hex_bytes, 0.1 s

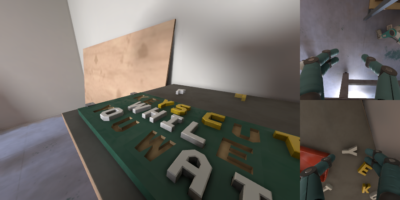R 532 75 210, 0 100 -1, 91 0 42, 73, tips 0 -46 146, 12 45 147, -12 44 147. L -547 -23 268, 0 100 0, 70 0 -71, 56, tips 0 37 145, 12 -35 147, -12 -36 146. Base. Camera 130, 0 34 94, 100 0 0

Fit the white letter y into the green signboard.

7FB7EE84080080080079580083E8018007DA8008007DA8008008008008008008008E6800800800800800800800800800800800800
